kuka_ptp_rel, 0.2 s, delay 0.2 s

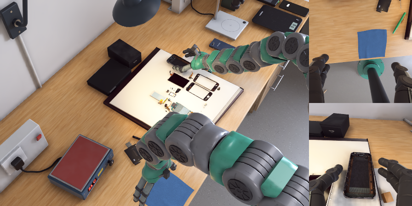R joints 18 19 23 21 -55 -7 93, 754 -668 49, 80 -27 -53, -25 -96 11, 75, tips 0 -47 146, 12 45 146, -12 45 146. L joints -18 12 -3 17 4 25 87, 630 -12 207, 0 0 -100, -39 -92 0, 126, tips 0 75 145, 12 -74 147, -12 -74 147. Camera 492 383 1166, 21 -56 -80, -94 -35 0

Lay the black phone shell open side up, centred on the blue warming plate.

R: PTP_REL {A1 -0.03, A2 0.18, A3 -0.06, A4 -0.05, A5 0.09, A6 -0.14, A7 0.11}
R: GRIP(74.5)
